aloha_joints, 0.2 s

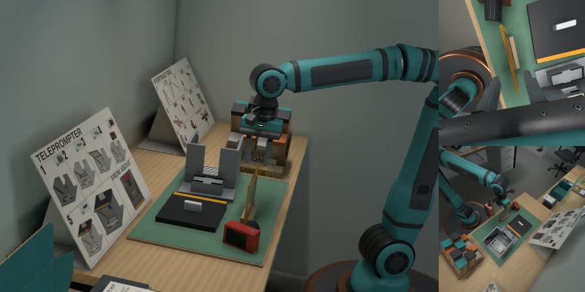R joints -8 -13 114 4 78 114, 518 75 946, 2 7 -100, 96 -29 0, 40. Base. Camera 764 1563 1542, -9 -93 -35, -99 6 10
[-0.133, -0.229, 1.990, 0.064, 1.356, 1.988, 0.37, 0.000, 0.000, 0.000]

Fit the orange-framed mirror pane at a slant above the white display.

[-0.136, -0.218, 2.050, 0.065, 1.284, 1.986, 0.37, 0.000, 0.000, 0.000]
